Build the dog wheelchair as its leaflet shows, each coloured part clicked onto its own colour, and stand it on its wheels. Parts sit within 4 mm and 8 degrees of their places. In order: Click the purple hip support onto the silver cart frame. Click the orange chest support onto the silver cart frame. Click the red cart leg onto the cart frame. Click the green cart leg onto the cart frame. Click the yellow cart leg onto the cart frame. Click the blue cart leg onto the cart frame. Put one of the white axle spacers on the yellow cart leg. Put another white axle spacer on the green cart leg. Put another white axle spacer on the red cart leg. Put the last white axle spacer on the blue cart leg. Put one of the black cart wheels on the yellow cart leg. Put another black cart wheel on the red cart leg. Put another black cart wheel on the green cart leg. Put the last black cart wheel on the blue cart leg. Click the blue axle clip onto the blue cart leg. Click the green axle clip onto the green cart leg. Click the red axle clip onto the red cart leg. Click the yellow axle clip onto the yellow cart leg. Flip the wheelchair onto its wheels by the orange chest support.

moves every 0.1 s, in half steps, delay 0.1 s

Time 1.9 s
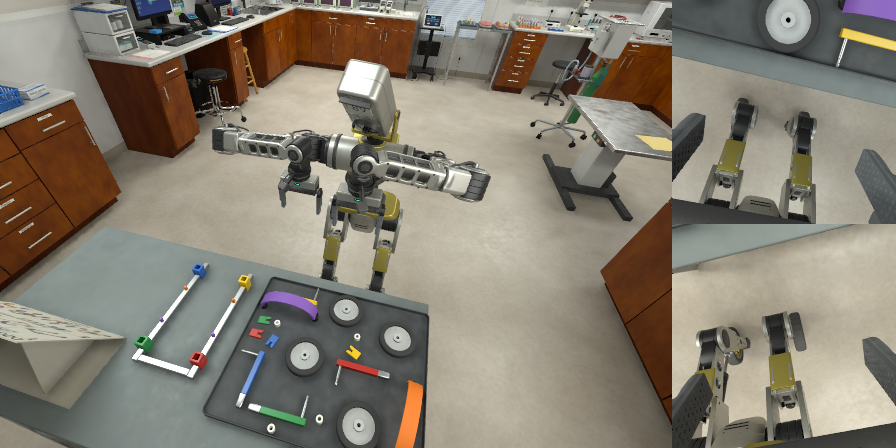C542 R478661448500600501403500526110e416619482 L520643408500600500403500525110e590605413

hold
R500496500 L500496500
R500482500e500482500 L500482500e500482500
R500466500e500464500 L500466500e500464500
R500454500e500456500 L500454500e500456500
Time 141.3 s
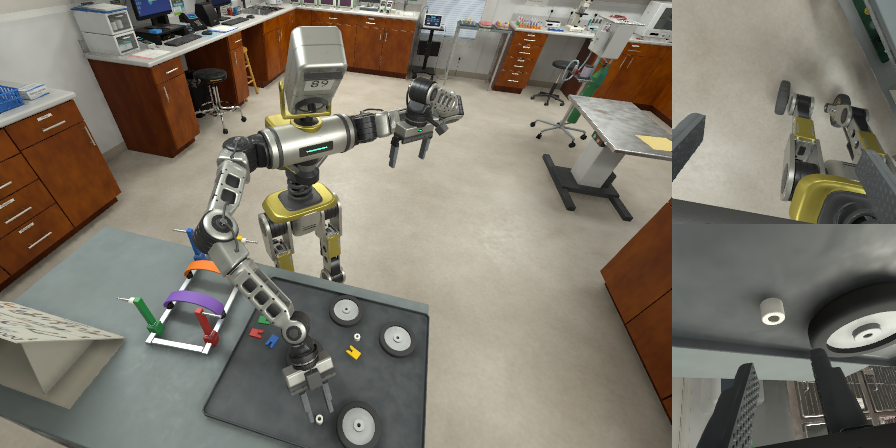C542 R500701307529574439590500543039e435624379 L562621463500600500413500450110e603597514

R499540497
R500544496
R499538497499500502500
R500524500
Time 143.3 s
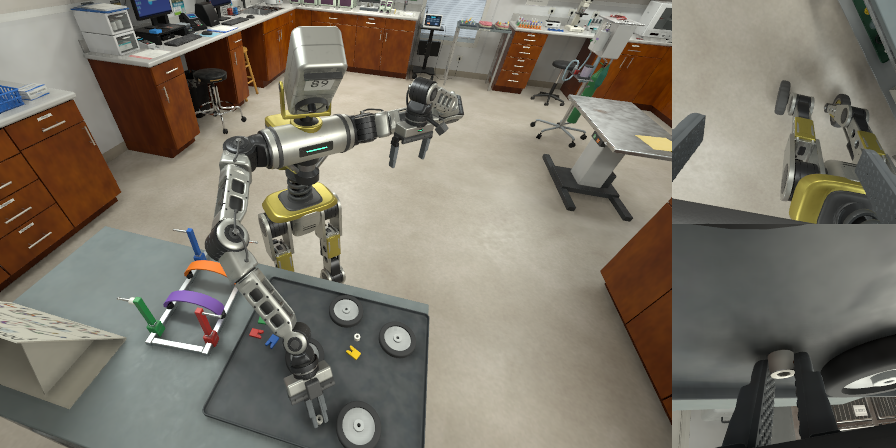C542 R500712306528574439590501543016e440632381 L562621463500600500413500450110e603597514

hold
hold
hold
hold
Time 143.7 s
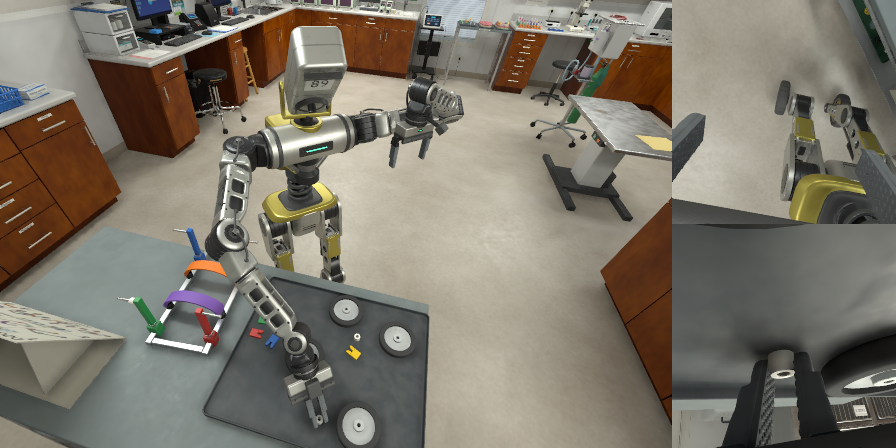C542 R500712306528574439590501543016e440632381 L562621463500600500413500450110e603597514

R500498500
R500486500
R501472503
R496458517502496511500e490458489
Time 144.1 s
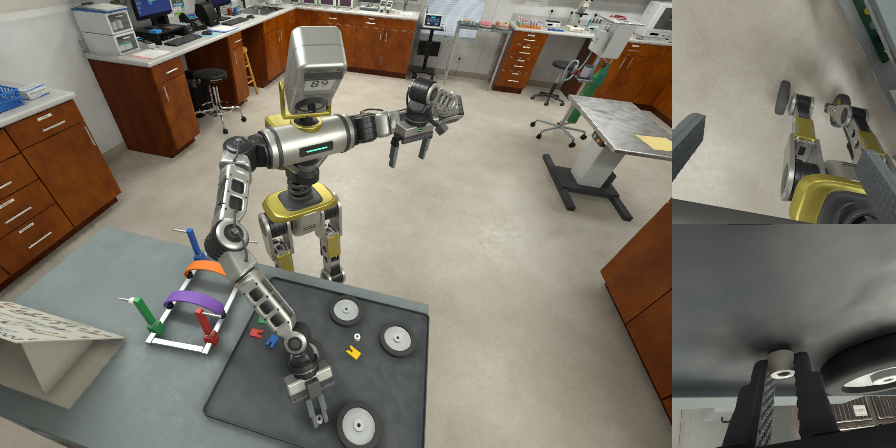C542 R500710307528574439590501543016e438630380 L562621463500600500413500450110e603597514

R492454535507490526500
R483460556513484542500e493446493
R477470573519480555500e497456498
R470472580519476562500
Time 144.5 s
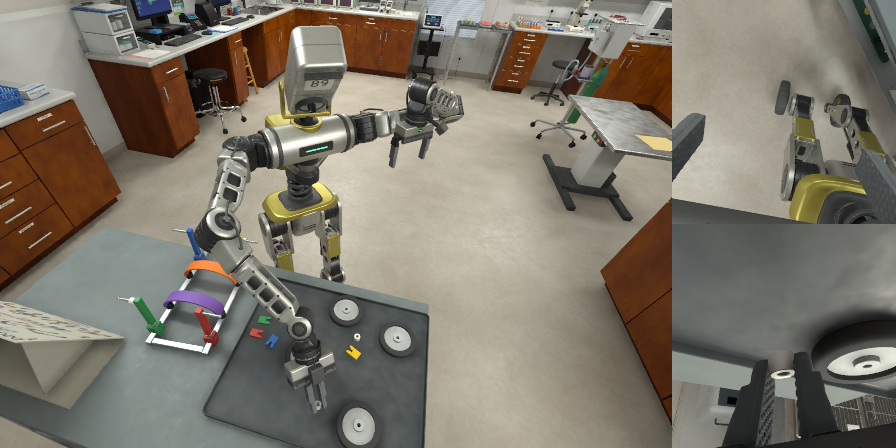C542 R497701316515583446584518551016e436618379 L562621463500600500413500450110e603597514

R465470580521474563500
R463462576521476563500
R462454573520476565500
R462446570520476565500
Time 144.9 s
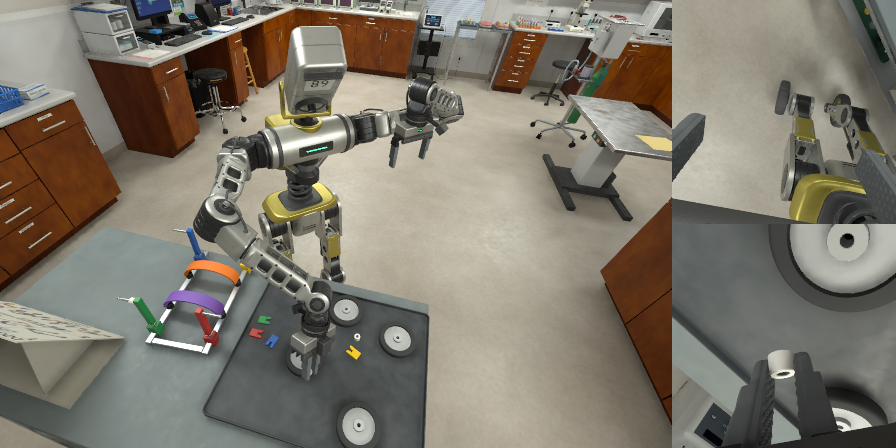C542 R490693332483590459558543569016e441609379 L562621463500600500413500450110e603597514

R464440567521476563500e532476506
R466432564521476563500e535476508
R469426559520476565500e540472512
R475422550518478561500e541468514
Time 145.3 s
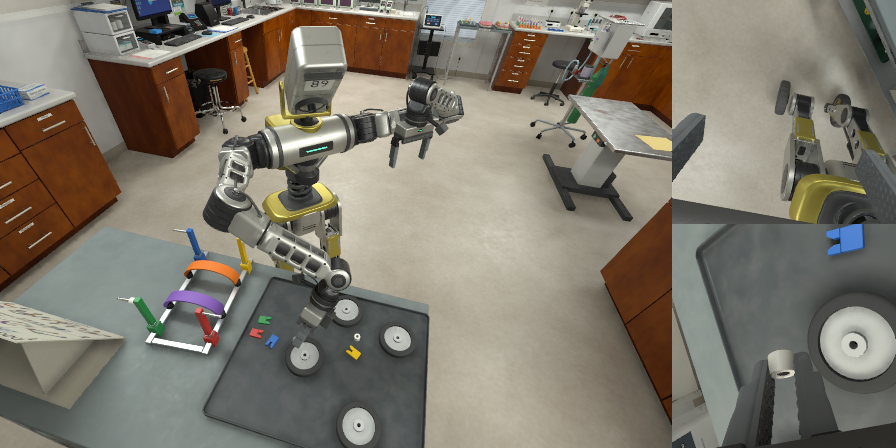C542 R482680347450579465521550584016e448603381 L562621463500600500413500450110e603597514

R482426543516482553500e543462518
R488442530511486538500e532468516
R493462519508492524500e520480510
R497482508504496512500
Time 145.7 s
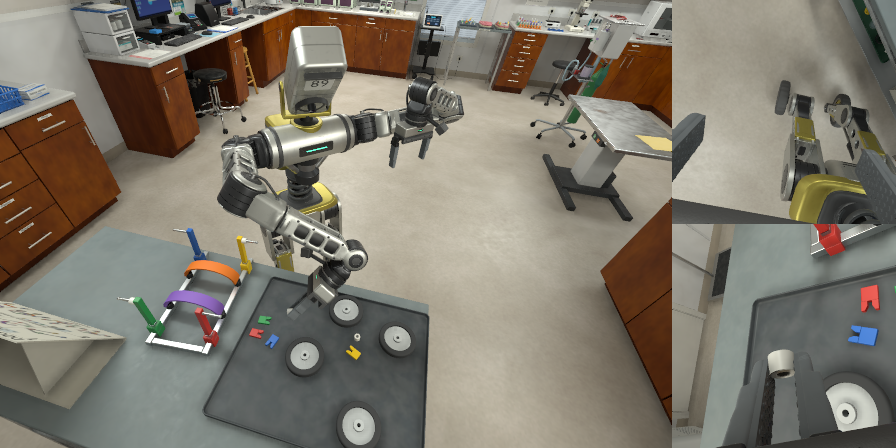C542 R478666355430562464494544590016e455596384 L562621463500600500413500450110e603597514

hold
R500500500
hold
B500500499
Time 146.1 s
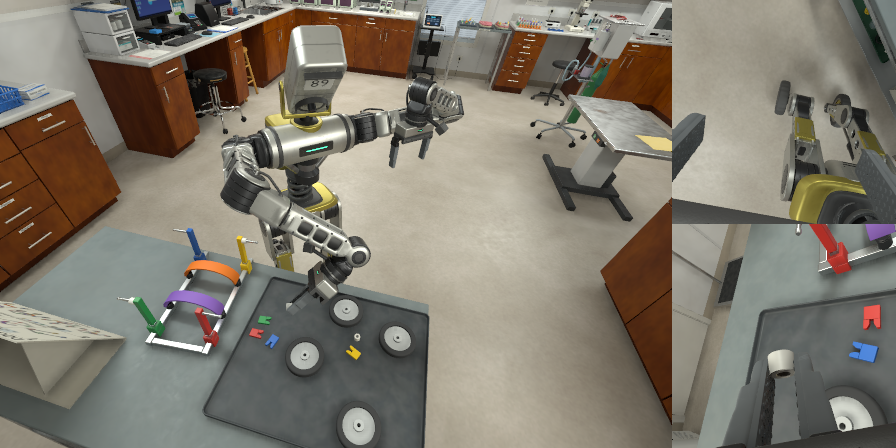C542 R478664355428560464491543590016e455596384 L562621463500600500413500450110e603597514

B500500490
B500500473
R497500498 B500500455
R496500500500502500500 L498500496 B500500444
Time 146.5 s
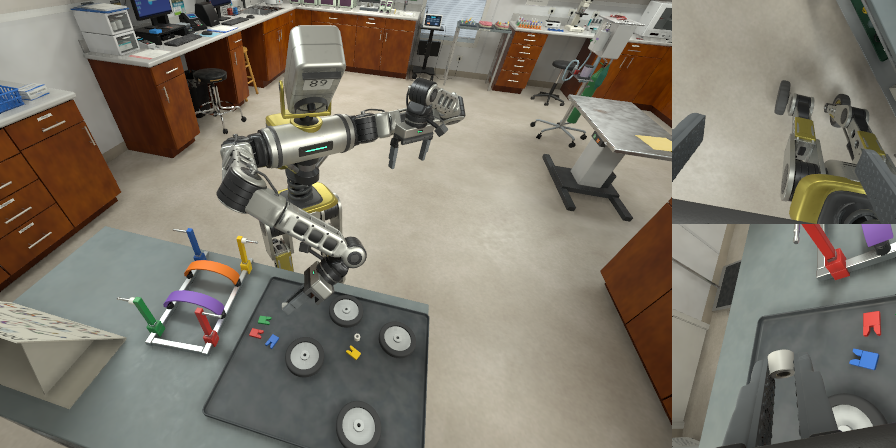C542 R471664356427560468496543590016e447596386 L560621459500600500411500455110e604597504

R496500500 B500500440
B500500443
B500500453
R502500501 B500500470
